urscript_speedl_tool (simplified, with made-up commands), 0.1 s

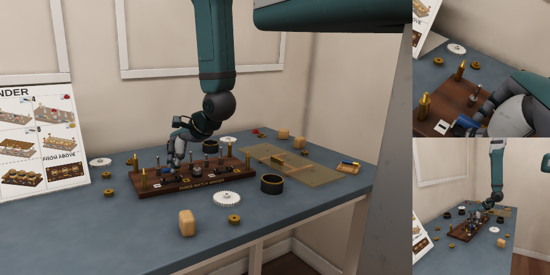R -91 321 738, -30 95 -10, -41 -3 91, 3, tips 14 33 124, 16 57 126, 7 45 63. Base. Camera 385, 0 31 95, 100 -1 0

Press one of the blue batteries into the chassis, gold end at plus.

speedl(in_tool([-0.005, 0.010, 0.022, 0.00, 0.00, 0.00]), a=5)
rq_move(255)
set_thumb([0.010, 0.003, -0.001])
set_index([0.000, 0.000, 0.000])
set_middle([0.000, 0.000, 0.000])
set_base([0.000, 0.000, 0.00])
